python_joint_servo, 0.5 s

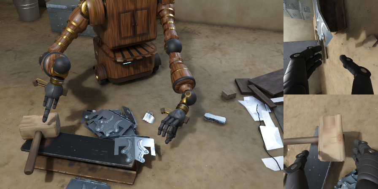R joints 17 50 102 24 -113 -164, 496 -587 241, 5 -45 -89, -95 26 -18, 122, tips 0 -71 145, 23 69 147, 0 69 147, -23 69 147. L joints 52 -15 21 64 -43 -92, 779 -123 129, 47 -79 -39, -15 37 -92, 48, tips 0 33 145, 23 -32 147, 0 -32 147, -23 -32 147. Torso joints 23. Camera 1570 -590 1004, -75 33 -57, 42 91 -2
right.servo_j([0.292, 0.881, 1.781, 0.426, -1.976, -2.863])
right.gripper.move(0.122)
right.move_thumb(0.000, -0.071, 0.145)
right.move_index(0.023, 0.069, 0.147)
right.move_middle(0.000, 0.069, 0.147)
right.move_ring(-0.023, 0.069, 0.147)
left.servo_j([0.903, -0.257, 0.366, 1.113, -0.750, -1.611])
left.gripper.move(0.048)
left.move_thumb(0.000, 0.033, 0.145)
left.move_index(0.023, -0.032, 0.147)
left.move_middle(0.000, -0.032, 0.147)
left.move_ring(-0.023, -0.032, 0.147)
torso.move(0.023)

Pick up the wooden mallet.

right.servo_j([0.324, 0.816, 1.702, 0.357, -1.984, -2.909])
right.move_thumb(0.000, -0.071, 0.144)
right.move_middle(0.000, 0.069, 0.146)
right.move_ring(-0.023, 0.070, 0.147)
left.servo_j([0.946, -0.279, 0.281, 1.125, -0.740, -1.631])
left.gripper.move(0.052)
left.move_thumb(0.000, 0.036, 0.145)
left.move_index(0.023, -0.034, 0.147)
left.move_middle(0.000, -0.034, 0.147)
left.move_ring(-0.023, -0.034, 0.147)
